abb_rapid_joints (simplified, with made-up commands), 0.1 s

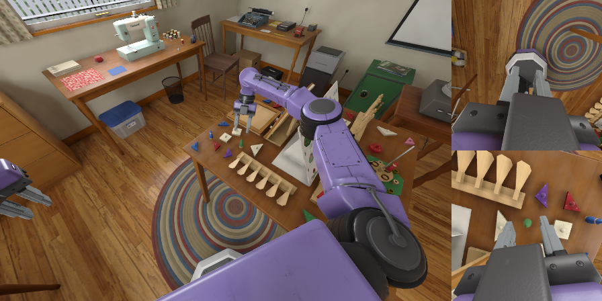R joints 93 34 71 45 -18 -119 -94, 582 -307 896, -32 25 -92, 61 79 1, 44. L joints 131 77 68 118 61 127 -154, 400 329 1051, 0 0 -100, 50 -87 0, 27. Torso joints 714. Base. Camera 107 -29 1425, 57 -24 -79, -39 -92 0
T_ROB_R: MoveAbsJ [92.8,34.1,71.4,45.2,-18.5,-118.7,-93.6], v10, fine, tool0;
T_ROB_R: g_MoveTo 44.1;
T_ROB_L: MoveAbsJ [131.0,77.0,67.5,118.3,61.3,127.3,-154.1], v10, fine, tool0;
T_ROB_L: g_MoveTo 26.8;
Set_torso [713.9];
Set_base [0.0,0.0,0.0];

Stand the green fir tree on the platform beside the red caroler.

T_ROB_R: MoveAbsJ [91.5,31.0,71.7,42.4,-21.2,-121.9,-104.0], v150, fine, tool0;
